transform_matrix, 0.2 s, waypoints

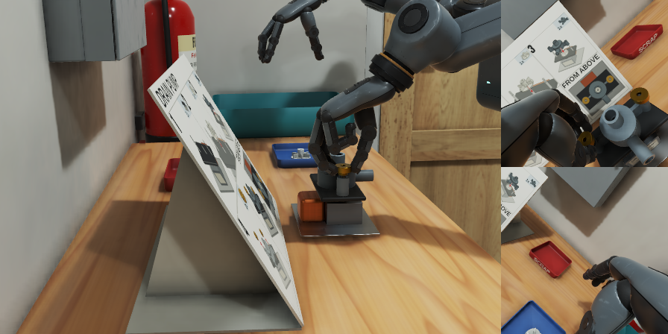R 530 -190 233, 0 0 -100, 100 0 0, 96, tips 17 -13 122, 29 106 123, 6 107 125, -18 107 121. L 568 254 110, 0 0 -100, -97 24 0, 17, tips 17 -29 123, 25 -63 124, 6 -64 124, -13 -42 57. Camera 858 1059 341, -18 -95 -27, -98 19 -2
right matrix: -0.001 1.000 -0.004 0.530 1.000 0.001 -0.002 -0.190 -0.002 -0.004 -1.000 0.233; gripper: 0.096; thumb: 0.017 -0.013 0.122; index: 0.029 0.106 0.123; middle: 0.006 0.107 0.125; ring: -0.018 0.107 0.121
left matrix: -0.236 -0.972 0.001 0.568 -0.972 0.236 0.003 0.254 -0.004 0.000 -1.000 0.110; gripper: 0.017; thumb: 0.017 -0.029 0.123; index: 0.025 -0.063 0.124; middle: 0.006 -0.064 0.124; ring: -0.013 -0.042 0.057

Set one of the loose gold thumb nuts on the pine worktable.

right matrix: 0.000 1.000 -0.003 0.531 1.000 0.000 -0.002 -0.191 -0.002 -0.003 -1.000 0.233
left matrix: 0.187 -0.982 0.005 0.571 -0.982 -0.187 0.002 0.254 -0.001 -0.006 -1.000 0.110; gripper: 0.003; thumb: 0.019 -0.046 0.118; index: 0.024 -0.056 0.122; middle: 0.006 -0.057 0.121; ring: -0.013 -0.041 0.057
